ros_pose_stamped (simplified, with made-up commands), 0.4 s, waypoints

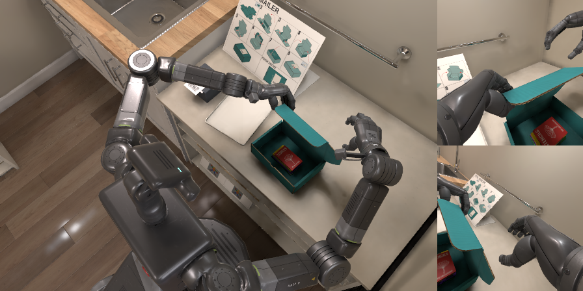R 626 -131 1038, 13 41 -90, 76 55 36, 60, tips 15 9 125, 21 84 125, 4 85 125, -12 85 122, -27 87 109. L 587 76 974, 14 -58 -80, -95 14 -27, 0, tips 13 -34 123, 21 -51 122, 4 -47 125, -13 -47 122, -28 -49 109. Base. Camera 65 -318 1979, 22 40 -89, 78 -63 -9
right_pose: {position: {x: 0.6265, y: -0.1305, z: 1.0382}, orientation: {x: -0.423, y: -0.878, z: -0.220, w: 0.031}}
right_gripper: {position: 0.0602}
right_thumb: {thumb_x: 0.0152, thumb_y: 0.0092, thumb_z: 0.1246}
right_index: {index_x: 0.0210, index_y: 0.0841, index_z: 0.1255}
right_middle: {middle_x: 0.0039, middle_y: 0.0847, middle_z: 0.1250}
right_ring: {ring_x: -0.0125, ring_y: 0.0849, ring_z: 0.1216}
right_little: {little_x: -0.0273, little_y: 0.0868, little_z: 0.1091}
left_pose: {position: {x: 0.5871, y: 0.0757, z: 0.9736}, orientation: {x: 0.589, y: -0.744, z: 0.287, w: 0.131}}
left_gripper: {position: 0.0003}
left_thumb: {thumb_x: 0.0135, thumb_y: -0.0337, thumb_z: 0.1225}
left_index: {index_x: 0.0209, index_y: -0.0511, index_z: 0.1222}
left_middle: {middle_x: 0.0039, middle_y: -0.0469, middle_z: 0.1253}
left_ring: {ring_x: -0.0127, ring_y: -0.0466, ring_z: 0.1219}
left_little: {little_x: -0.0275, little_y: -0.0493, little_z: 0.1088}
base: {forward: 0.0000, left: 0.0000, turn_left: 0.000}

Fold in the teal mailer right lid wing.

right_pose: {position: {x: 0.6461, y: -0.1361, z: 0.9963}, orientation: {x: -0.363, y: -0.909, z: -0.180, w: 0.099}}
right_thumb: {thumb_x: 0.0153, thumb_y: 0.0097, thumb_z: 0.1245}
right_index: {index_x: 0.0210, index_y: 0.0842, index_z: 0.1255}
right_ring: {ring_x: -0.0127, ring_y: 0.0848, ring_z: 0.1214}
right_little: {little_x: -0.0276, little_y: 0.0866, little_z: 0.1093}
left_pose: {position: {x: 0.5867, y: 0.0769, z: 0.9657}, orientation: {x: 0.589, y: -0.745, z: 0.283, w: 0.132}}
left_gripper: {position: 0.0000}
left_thumb: {thumb_x: 0.0103, thumb_y: -0.0613, thumb_z: 0.1104}
left_index: {index_x: 0.0198, index_y: -0.0372, index_z: 0.1150}
left_middle: {middle_x: 0.0060, middle_y: -0.0269, middle_z: 0.1113}
left_ring: {ring_x: -0.0127, ring_y: -0.0465, ring_z: 0.1219}
left_little: {little_x: -0.0272, little_y: -0.0496, little_z: 0.1096}
base: {forward: 0.0001, left: 0.0000, turn_left: 0.000}
